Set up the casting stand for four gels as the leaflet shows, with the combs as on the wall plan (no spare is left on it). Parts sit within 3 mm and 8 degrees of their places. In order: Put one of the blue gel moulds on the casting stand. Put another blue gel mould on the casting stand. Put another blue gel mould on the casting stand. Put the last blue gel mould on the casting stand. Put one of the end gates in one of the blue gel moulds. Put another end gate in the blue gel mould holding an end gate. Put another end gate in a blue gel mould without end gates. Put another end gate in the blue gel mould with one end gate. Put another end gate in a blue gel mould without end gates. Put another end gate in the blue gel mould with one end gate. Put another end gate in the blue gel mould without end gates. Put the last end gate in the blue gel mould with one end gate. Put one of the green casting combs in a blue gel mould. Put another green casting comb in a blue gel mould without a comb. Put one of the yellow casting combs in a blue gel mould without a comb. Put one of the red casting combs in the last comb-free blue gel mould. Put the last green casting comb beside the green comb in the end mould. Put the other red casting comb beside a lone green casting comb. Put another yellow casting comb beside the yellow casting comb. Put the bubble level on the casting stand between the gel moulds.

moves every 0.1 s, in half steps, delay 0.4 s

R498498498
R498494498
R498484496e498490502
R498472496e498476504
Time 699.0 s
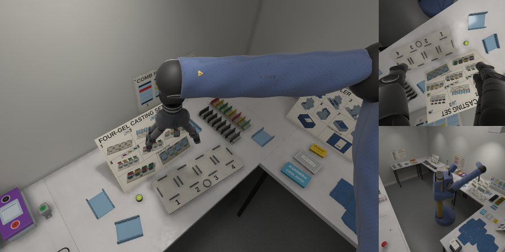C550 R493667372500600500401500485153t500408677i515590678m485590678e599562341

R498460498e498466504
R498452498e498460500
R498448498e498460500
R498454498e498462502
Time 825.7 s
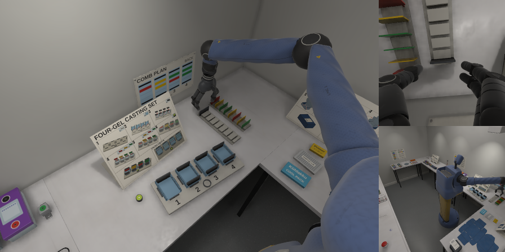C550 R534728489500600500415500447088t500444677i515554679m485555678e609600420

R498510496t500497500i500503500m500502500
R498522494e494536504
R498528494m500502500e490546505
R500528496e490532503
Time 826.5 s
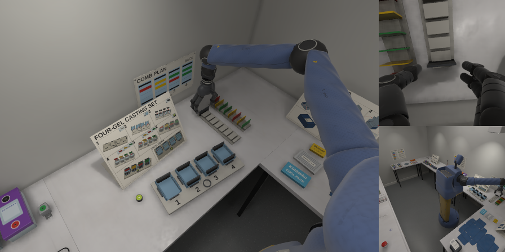C550 R533735489500600500415500447093t500441677i515557679m485557678e609606421

R500498496
hold
hold
hold
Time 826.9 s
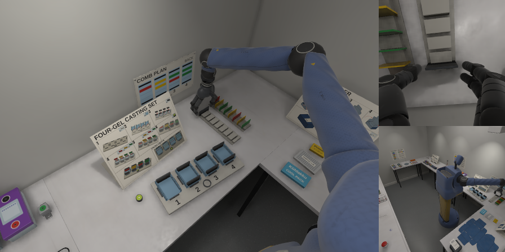C550 R533737488500600500415500447093t500441677i515557679m485557678e609607421

Rt500513500i500487500
hold
Ri500487499
Ri500491499
Rt500503499i500488499
Rt500506499i500488499
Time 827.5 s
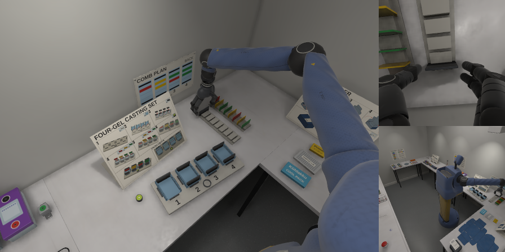C550 R533738488500600500415500447084t500448677i515551679m485557678e609607421

Rt500508498i500487498
Rt500511498i500487498
Rt500513498
Rt500515498
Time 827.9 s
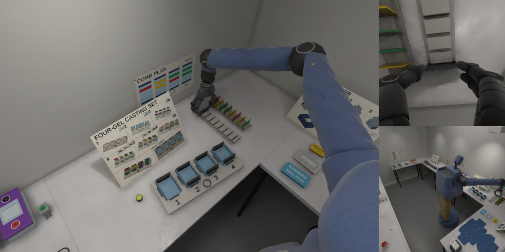C550 R533738488500600500415500447077t500451677i515543678m485557678e609607421

hold
hold
R500472498
R498446496
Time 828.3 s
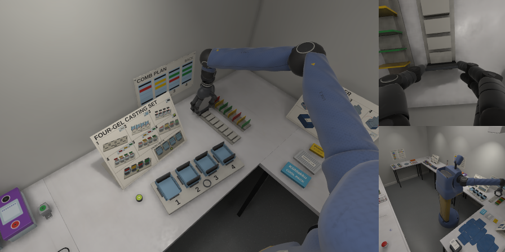C550 R533738488500600500415500447075t500453676i515544678m485557678e609607421

R497416488
R498404472
R495420437500502498500e525456492
R488452401498504498500
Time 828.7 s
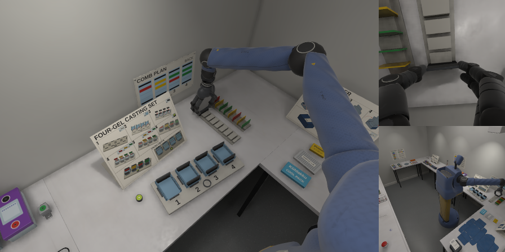C550 R533734489500600500415500447074t500455676i515545679m485557678e611604421

R483476384498504498500
R481492380500504498500
R477498378e510498499
R473498380498502498500
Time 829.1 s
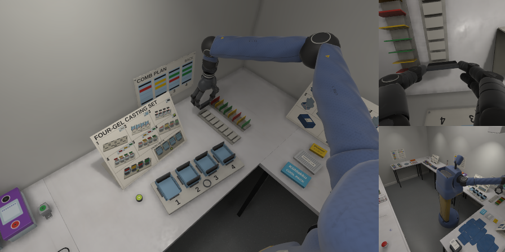C550 R532717478500600501415501448074t500455676i515545679m485557678e619595419

R467496379498504498500
R465498381498504498500
R463498383498504498500e468500503
R461498383e460494503
